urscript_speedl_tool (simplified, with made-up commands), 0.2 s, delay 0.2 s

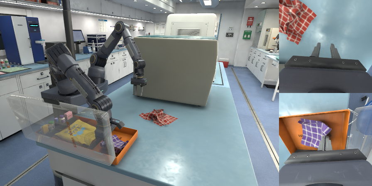R -142 528 712, 6 99 13, -37 15 -92, 2. L -2 458 1234, -3 100 -6, -92 0 38, 34. Base. Camera 579, 1 34 94, 100 -2 0

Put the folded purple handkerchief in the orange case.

right: speedl(in_tool([0.002, -0.001, -0.004, 0.00, 0.00, 0.00]), a=5)
right: rq_move(254)
left: speedl(in_tool([0.000, 0.000, 0.000, 0.00, 0.00, 0.00]), a=5)
left: rq_move(177)
set_base([0.000, 0.000, 0.00])
